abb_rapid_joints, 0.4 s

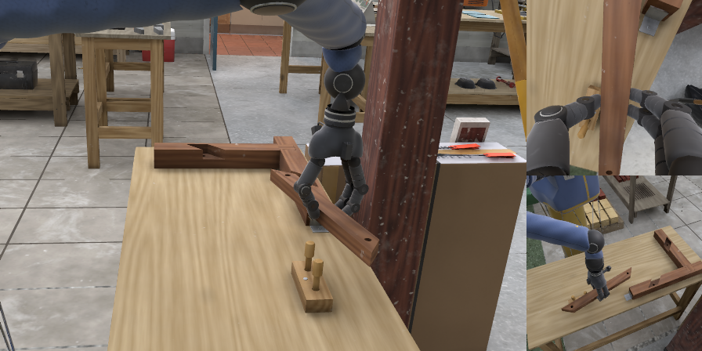R joints 108 44 -120 97 -74 12 146, 788 -347 129, -4 -2 -100, 100 -8 -4, 37, tips 0 -30 175, 15 30 177, -15 30 177. Torso joints 694. Base. Camera 134 -1279 644, 44 82 -37, 89 -45 6
MoveAbsJ [108.1,43.7,-119.8,97.0,-74.0,11.6,145.6], vmax, fine, tool0;
g_MoveTo 37.5;
Set_thumb [0.0,-30.0,175.2];
Set_index [15.2,30.1,177.4];
Set_middle [-15.2,29.9,177.0];
Set_torso [694.5];
Set_base [0.0,0.0,0.0];

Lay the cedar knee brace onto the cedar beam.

MoveAbsJ [106.5,34.0,-118.1,93.7,-74.3,14.6,142.0], vmax, fine, tool0;
g_MoveTo 22.6;
Set_thumb [0.0,-0.9,163.4];
Set_index [15.2,6.2,169.5];
Set_middle [-15.2,6.0,169.3];
Set_torso [695.5];
Set_base [0.0,0.1,0.0];
